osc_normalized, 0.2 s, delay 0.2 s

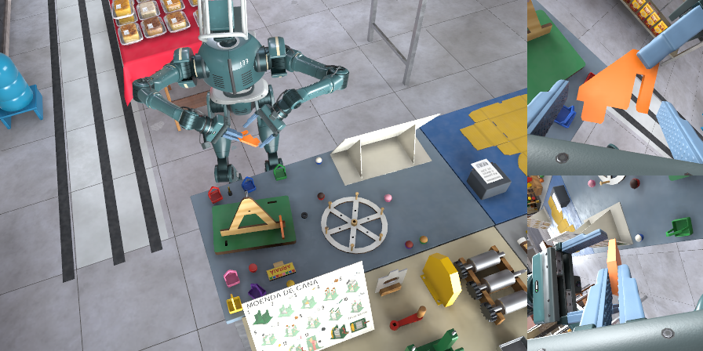R 530 20 367, -3 79 -61, 1 -61 -79, 8. L 512 81 347, 24 -78 -58, -75 -53 40, 93. Base. Camera 1705 156 1631, -61 -3 -79, 6 99 -9

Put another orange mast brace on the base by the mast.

[0.005, -0.003, 0.010, -0.007, 0.001, -0.007, 1.00, -0.022, 0.060, 0.041, 0.000, 0.000, 0.000, -0.69, 0.000, 0.000, 0.000]
